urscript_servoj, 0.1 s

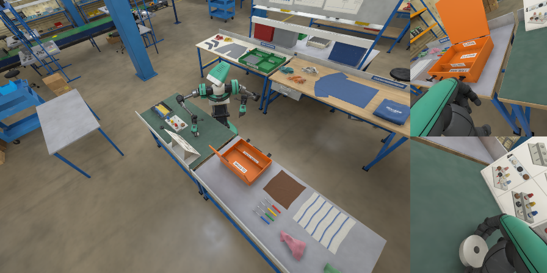R joints 77 80 -81 115 49 -55 59, 518 -340 18, 0 1 -100, 99 -17 -1, 55, tips 15 12 124, 24 83 126, 6 82 126, -10 40 66, -21 39 60. L joints 32 59 -5 136 63 -85 39, 450 203 183, 6 -19 -98, -98 19 -9, 23, tips 15 -21 124, 15 -73 125, 6 -43 74, -10 -40 66, -21 -39 60. Torso joints 198. Base. Camera 1903 -119 1656, -63 -6 -78, 5 99 -12
servoj([1.3412, 1.3960, -1.4185, 2.0140, 0.8529, -0.9637, 1.0260]) # right
rq_move(108) # right
set_thumb([0.015, 0.012, 0.124]) # right
set_index([0.024, 0.083, 0.126]) # right
set_middle([0.006, 0.082, 0.126]) # right
set_ring([-0.010, 0.040, 0.066]) # right
set_little([-0.021, 0.039, 0.060]) # right
servoj([0.5662, 1.0297, -0.0796, 2.3815, 1.1021, -1.4798, 0.6723]) # left
rq_move(195) # left
set_thumb([0.015, -0.021, 0.124]) # left
set_index([0.015, -0.073, 0.125]) # left
set_middle([0.006, -0.043, 0.074]) # left
set_ring([-0.010, -0.040, 0.066]) # left
set_little([-0.021, -0.039, 0.060]) # left
set_torso([0.198])
set_base([0.000, 0.000, 0.0000])

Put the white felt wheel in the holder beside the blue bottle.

rq_move(127) # right
set_thumb([0.015, 0.013, 0.124]) # right
set_index([0.024, 0.076, 0.126]) # right
set_middle([0.006, 0.079, 0.126]) # right
set_ring([-0.010, 0.040, 0.065]) # right
rq_move(196) # left
set_thumb([0.015, -0.020, 0.124]) # left
set_ring([-0.010, -0.040, 0.065]) # left
set_little([-0.021, -0.039, 0.059]) # left
set_base([0.000, 0.000, 0.0003])
